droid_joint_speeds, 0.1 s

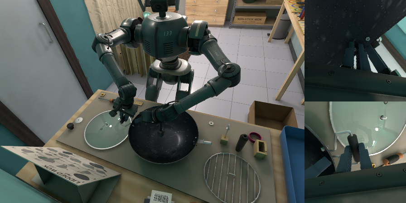R joints 105 -3 -125 63 -69 83 -123, 528 -47 110, 0 -32 -95, 1 -95 32, 17. L joints 84 37 -106 86 -36 35 49, 514 25 93, 6 -83 -56, 58 -43 69, 7. Torso joints 350. Base. Camera 951 367 748, -63 -35 -69, -39 91 -10

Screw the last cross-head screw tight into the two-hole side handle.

[0.00, 0.00, 0.00, 0.00, 0.00, 0.00, 0.00, 1.00, -0.63, 0.10, 0.75, -0.03, -0.29, 0.14, -2.02, 0.96, 0.000, 0.000, 0.000, 0.00]
